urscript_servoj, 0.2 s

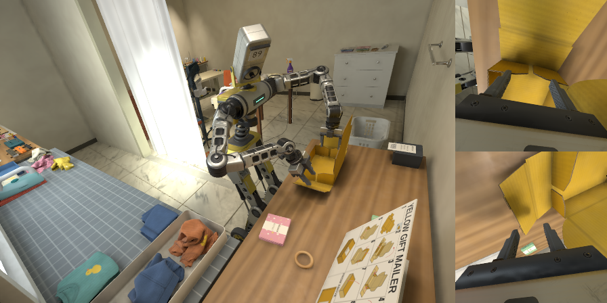R joints 53 59 -65 118 59 -63 59, 459 -182 120, 42 30 -86, -4 95 31, 50. L joints 99 38 -122 100 92 -63 -28, 441 179 82, 1 0 -100, 100 4 1, 79. Torso joints 418. Base. Camera 710 -952 773, -59 62 -52, 78 61 -15
servoj([0.9205, 1.0258, -1.1301, 2.0601, 1.0316, -1.0982, 1.0330]) # right
rq_move(139) # right
servoj([1.7317, 0.6592, -2.1283, 1.7531, 1.6118, -1.0955, -0.4811]) # left
rq_move(73) # left
set_torso([0.418])
set_base([0.000, 0.000, 0.0000])

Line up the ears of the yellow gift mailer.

servoj([0.7584, 1.1993, -1.1094, 1.9721, 1.1575, -0.7434, 0.8311]) # right
servoj([1.7110, 0.6577, -2.1403, 1.7525, 1.5970, -1.0747, -0.4719]) # left
rq_move(71) # left
set_base([0.000, 0.000, -0.0003])
